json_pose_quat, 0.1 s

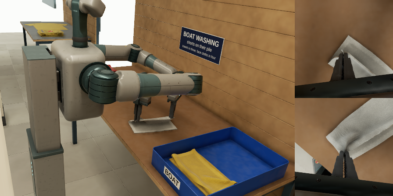R 420 127 872, 0 8 -100, 58 -81 -7, 5. L 643 92 872, 1 9 -100, -81 -58 -6, 2. Base. Camera -241 -1088 1611, 47 79 -40, 87 -48 8
{"right": {"position": [0.420, 0.127, 0.872], "rotation": [0.039, -0.951, -0.305, -0.013], "gripper": 0.005}, "left": {"position": [0.643, 0.092, 0.872], "rotation": [0.042, -0.889, 0.455, 0.018], "gripper": 0.002}, "base": [0.000, 0.000, 0.000]}

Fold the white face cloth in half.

{"right": {"position": [0.418, 0.119, 0.862], "rotation": [0.048, -0.951, -0.305, -0.017], "gripper": 0.003}, "left": {"position": [0.640, 0.083, 0.862], "rotation": [0.047, -0.889, 0.455, 0.021]}}
